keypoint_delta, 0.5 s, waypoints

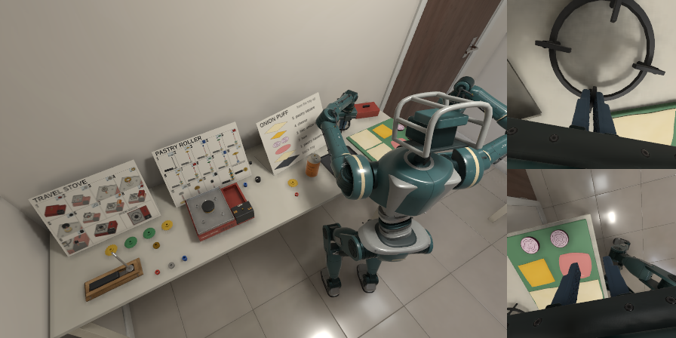R 899 899 1036, 0 100 0, 47 0 -88, 35. L 477 1053 1204, 0 100 1, 100 0 5, 7. Base. Camera 1101, -4 76 65, 100 5 0

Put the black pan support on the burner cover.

L505449482494501499508501500 B500500500
